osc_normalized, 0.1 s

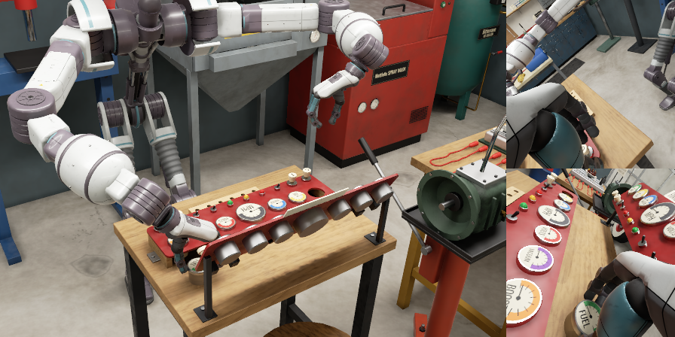R 903 -168 871, 1 1 -100, 22 98 1, 53, tips 21 19 153, 34 92 155, 9 91 155. L 619 390 1032, 0 -1 -100, 17 99 -1, 30, tips 21 -32 153, 34 -83 155, 9 -83 154. Base. Camera 1916 -585 1806, -75 42 -51, 47 88 3

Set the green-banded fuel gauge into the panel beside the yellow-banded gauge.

[0.000, 0.000, 0.000, 0.000, 0.000, 0.000, 0.40, 0.000, 0.031, -0.008, -0.001, -0.013, -0.001, 0.000, -0.015, -0.003, 0.000, 0.000, 0.000, 0.000, 0.000, 0.000, 0.50, 0.000, 0.000, 0.000, 0.000, 0.000, 0.000, 0.000, 0.000, 0.000, 0.000, 0.000, 0.000]
